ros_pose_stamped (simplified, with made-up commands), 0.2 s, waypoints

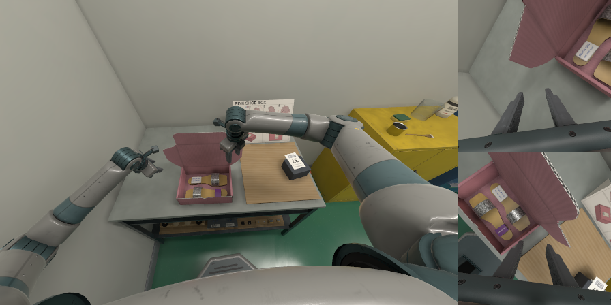R 584 -95 253, 16 -2 -99, 62 -77 11, 51. L 634 301 178, 49 0 -87, -67 -63 -38, 49. Base. Head -8 50. Camera 133 -9 834, 63 -9 -77, -14 -99 0
right_pose: {position: {x: 0.5838, y: -0.0949, z: 0.2525}, orientation: {x: 0.939, y: 0.335, z: 0.073, w: 0.035}}
right_gripper: {position: 0.0507}
left_pose: {position: {x: 0.6342, y: 0.3005, z: 0.1779}, orientation: {x: -0.873, y: 0.415, z: -0.232, w: 0.109}}
left_gripper: {position: 0.0489}
base: {forward: 0.0000, left: 0.0000, turn_left: 0.000}
head: {pan: -0.141, tilt: 0.873}

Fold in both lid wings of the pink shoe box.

right_pose: {position: {x: 0.6174, y: -0.1250, z: 0.2682}, orientation: {x: 0.857, y: 0.511, z: 0.058, w: 0.045}}
left_pose: {position: {x: 0.6610, y: 0.2715, z: 0.2356}, orientation: {x: -0.793, y: 0.590, z: -0.123, w: 0.082}}
base: {forward: 0.0000, left: 0.0001, turn_left: 0.000}
